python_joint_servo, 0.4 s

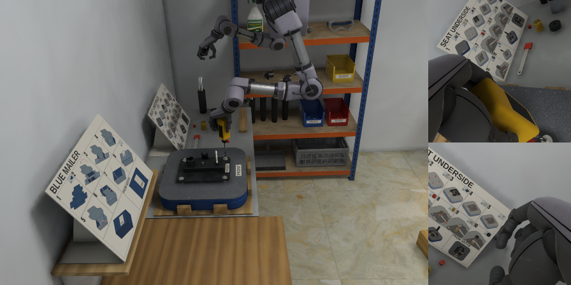R joints -14 25 134 16 -80 17, 389 -331 417, 0 0 -100, 100 1 0, 11, tips 15 28 108, 22 64 110, 5 43 74, -11 40 66, -27 38 59. L joints -27 7 125 32 -71 -45, 291 215 272, 0 0 -100, -69 73 0, 36, tips 16 -22 124, 23 -73 125, 5 -73 125, -12 -66 122, -32 -67 109. Torso joints 727. Base. Camera 201 1747 1143, 8 -85 -52, -100 -5 -7
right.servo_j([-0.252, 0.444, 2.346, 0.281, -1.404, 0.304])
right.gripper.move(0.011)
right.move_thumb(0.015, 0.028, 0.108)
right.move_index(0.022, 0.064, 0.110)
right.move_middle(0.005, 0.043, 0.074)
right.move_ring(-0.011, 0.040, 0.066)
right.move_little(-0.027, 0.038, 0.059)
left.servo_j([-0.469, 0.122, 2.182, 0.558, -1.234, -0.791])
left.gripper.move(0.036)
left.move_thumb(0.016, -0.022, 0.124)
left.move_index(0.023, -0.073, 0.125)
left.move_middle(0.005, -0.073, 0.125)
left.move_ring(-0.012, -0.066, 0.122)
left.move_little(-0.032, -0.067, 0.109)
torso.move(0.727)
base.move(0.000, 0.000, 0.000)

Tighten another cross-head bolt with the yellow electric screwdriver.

right.servo_j([-0.253, 0.446, 2.347, 0.282, -1.404, 0.305])
right.move_index(0.023, 0.064, 0.110)
left.servo_j([-0.469, 0.118, 2.173, 0.557, -1.229, -0.797])
left.gripper.move(0.020)
left.move_thumb(0.022, -0.062, 0.108)
left.move_index(0.021, -0.047, 0.117)
left.move_middle(0.005, -0.057, 0.119)
left.move_ring(-0.013, -0.065, 0.122)
left.move_little(-0.033, -0.067, 0.109)
